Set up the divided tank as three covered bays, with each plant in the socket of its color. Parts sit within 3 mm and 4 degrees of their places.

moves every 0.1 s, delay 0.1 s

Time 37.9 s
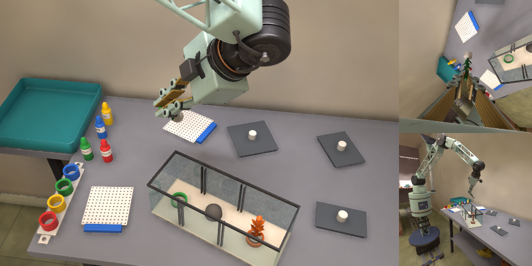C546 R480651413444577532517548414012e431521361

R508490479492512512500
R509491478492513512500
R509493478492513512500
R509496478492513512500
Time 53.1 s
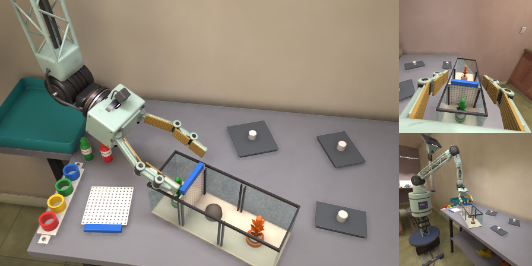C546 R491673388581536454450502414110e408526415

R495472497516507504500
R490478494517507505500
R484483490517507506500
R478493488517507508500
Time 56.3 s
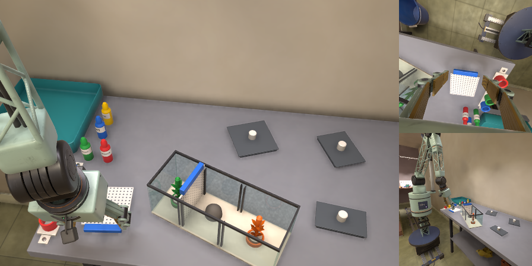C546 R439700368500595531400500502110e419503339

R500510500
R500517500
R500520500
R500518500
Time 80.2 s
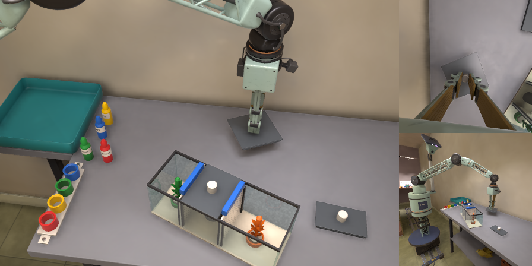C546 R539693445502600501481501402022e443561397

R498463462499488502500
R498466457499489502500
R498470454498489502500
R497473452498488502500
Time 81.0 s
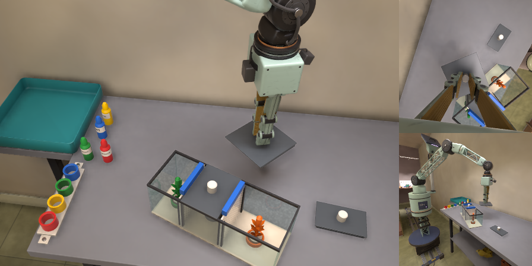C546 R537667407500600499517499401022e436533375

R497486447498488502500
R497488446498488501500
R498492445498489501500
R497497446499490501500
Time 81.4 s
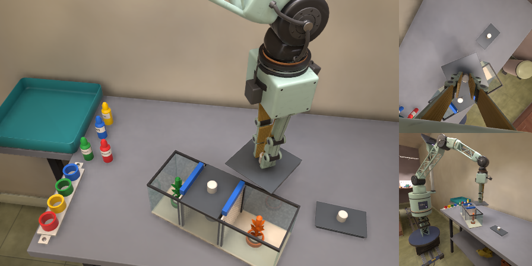C546 R535661385499600498534499406022e434524362

R498506451499490501500
R498513458499490501500
R499518474498493501500
R499516489498496501500
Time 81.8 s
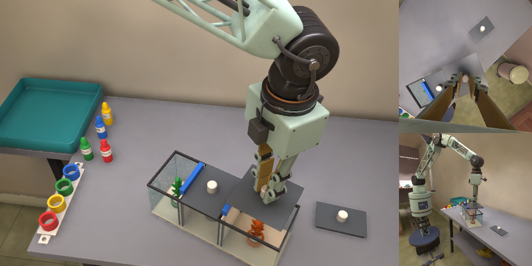C546 R535665365499600499548499412022e434521350

R499510498
hold
hold
hold
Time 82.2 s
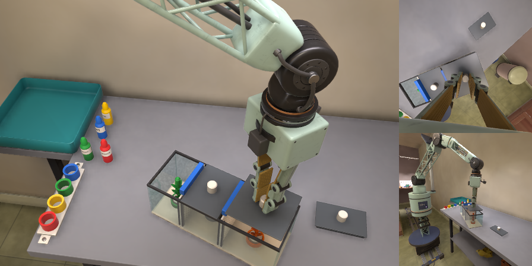C546 R534668363498600497550498413022e436523350

R500508500
R500516501
R499518501
R498512501
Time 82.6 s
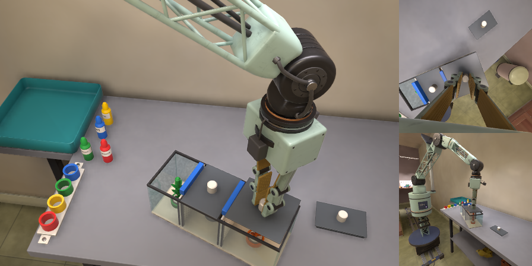C546 R534673364498600497550498413022e438526350

R498507501
R500505501
R501503501500499500500
R501501501501499500500
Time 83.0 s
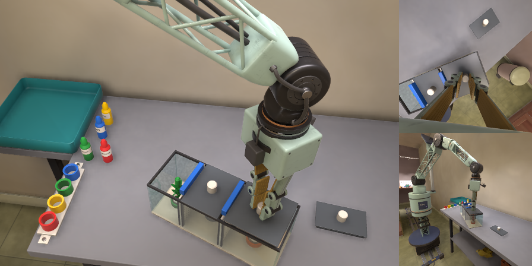C546 R534676364498600497550498413022e438526351

R501501501502500499500
R501502499
R500503499502500499500
R499503499502500499500
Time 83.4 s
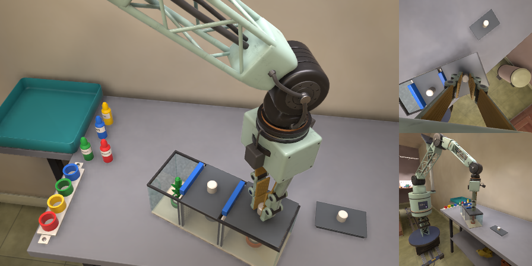C546 R534677364499600499550499414022e438526350

hold
R500501500
hold
hold
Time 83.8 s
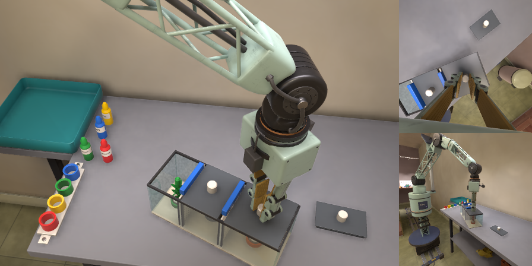C546 R534677364500600500550500414022e438526349

hold
hold
R500501500500500500515
hold
hold
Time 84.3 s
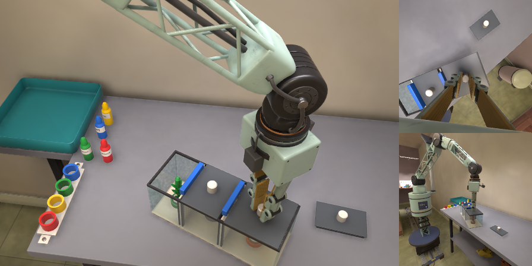C546 R534677364500600500550500414022e438526349

hold
R500499500
R500493500
R500484500
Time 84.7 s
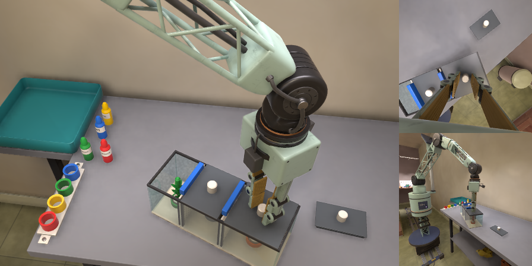C546 R534677364500600500550500414037e438526349

R502471501501499499500
R507463504502497498500
R522472509502496497500
R538491513503495497500
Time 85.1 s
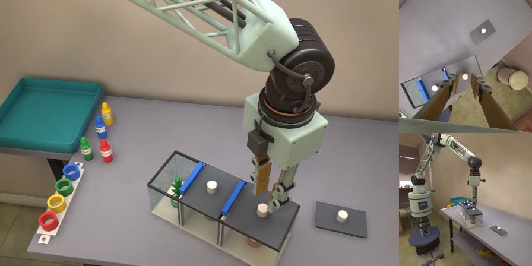C546 R536664365502600502553500415037e434520348

R548509515503494497500
R549515513503495496500
R550519513504495494500
R550522512504495494500
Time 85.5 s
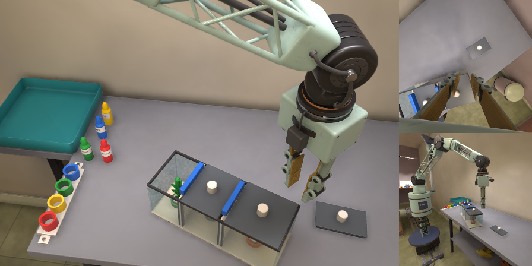C546 R556667371506600506559502419037e443533349

R548524511504495493500
R547527512504495492500
R544531511504495492500
R541535509504495493500
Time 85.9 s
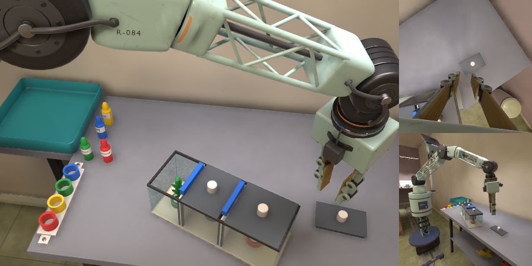C546 R576677375511599511565501424037e454553350

R533539507504495494500
R524540505503496495500
R514532503502498495500
R506522501502499496500
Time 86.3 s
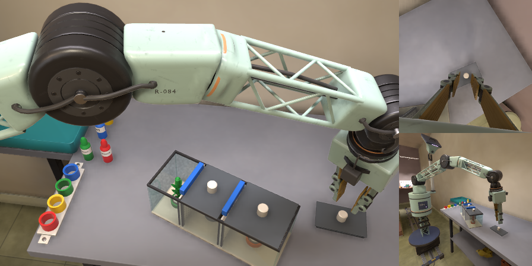C546 R588692378515598516571501429037e463575350

R501511499
hold
hold
hold
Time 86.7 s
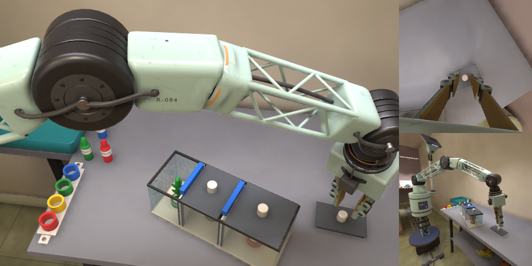C546 R589696378517597517571500430037e464577349

R500506500
R500511500
R500518500
R500521500
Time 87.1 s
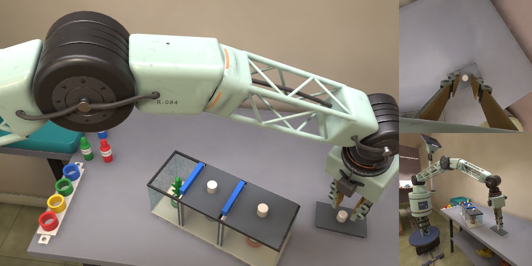C546 R589699378517597517571500430037e464578349

R500519500
R500513500
R500505500
hold
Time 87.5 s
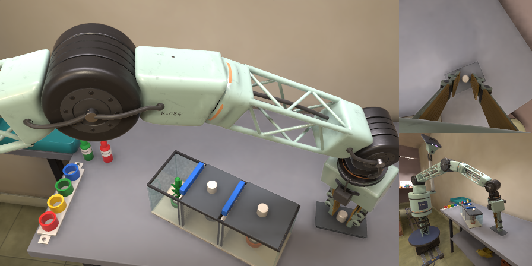C546 R589706378517597517571500430037e465582349

hold
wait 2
R500500500500500500476
hold
hold
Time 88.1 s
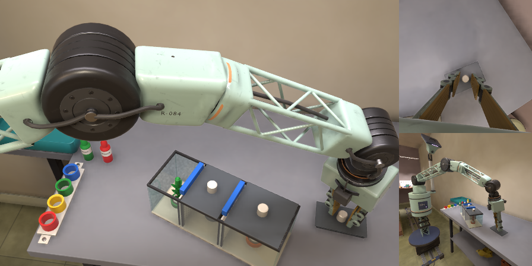C546 R589706378517597517571500430037e465582349

hold
hold
hold
R500496500
R500488500
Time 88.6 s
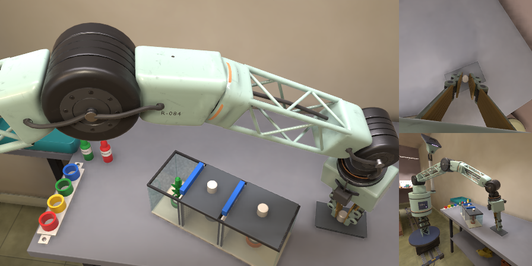C546 R589706378517597517571500430022e465582349

R499474501500497500500
R497460503500492498500
R492451507499487497500
R487447511499485497500
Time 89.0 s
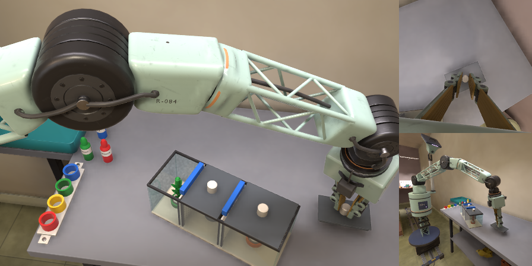C546 R589696379518597518575499433022e463575349

R480450514499484498500
R472454516499483499500
R464459516499483500500
R458465514498483502500
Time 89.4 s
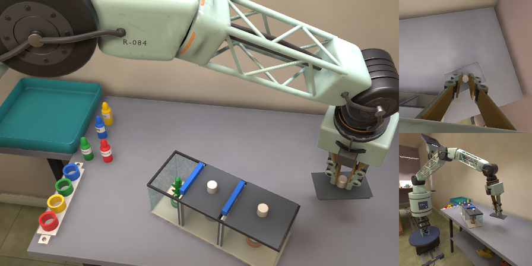C546 R580675384519596521588493453022e454553350

R453472512498483503500
R449477510498483504500
R446481507498483505500
R445484505498484505500
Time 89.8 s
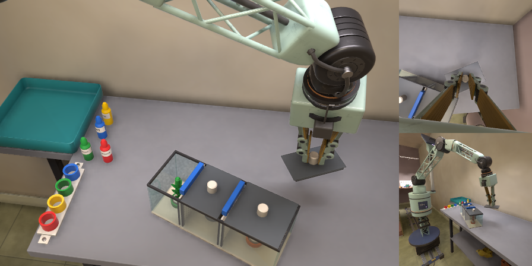C546 R561662390514596523597491476022e442533352

R444488504498484505500
R443490503498484505500
R443493502498484505500
R443495501499484505500
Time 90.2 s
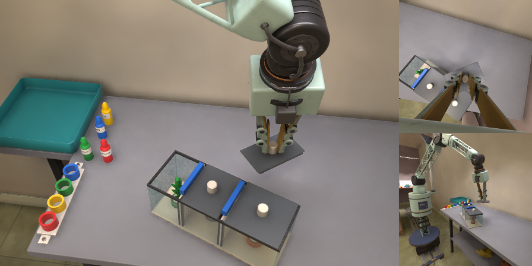C546 R537656392507597523600493499022e430517353

R442498500499484505500
R443499499499484505500
R443503500498484505500
R443507499498484505500
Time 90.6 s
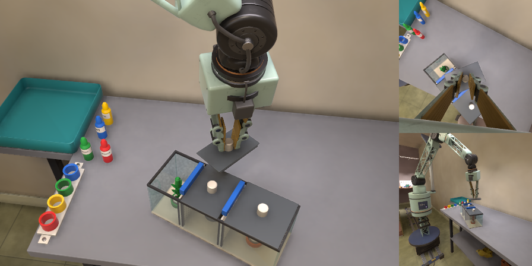C546 R512655392499598522597496522022e418505353

R447515499499484505500
R454522498499485505500
R467526499499488505500
R482524500499492504500
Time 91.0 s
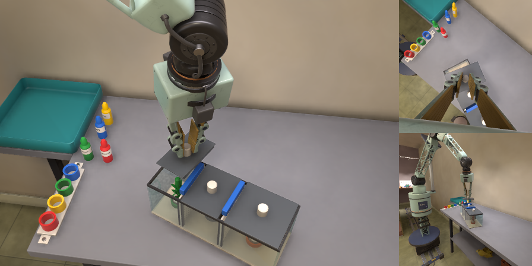C546 R490660391491598519590500544022e412499354

R494517500
R499508500
hold
hold
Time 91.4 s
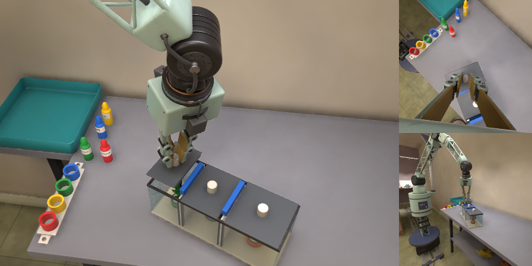C546 R485667391486597518586504550022e415503356

hold
R500508500
R500516500501499500500
R501517500
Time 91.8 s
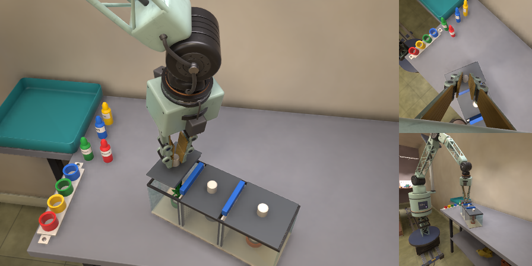C546 R485668391486597518587503550022e416503356

R502512499500500500500
R502507499
R501506500
R500503501
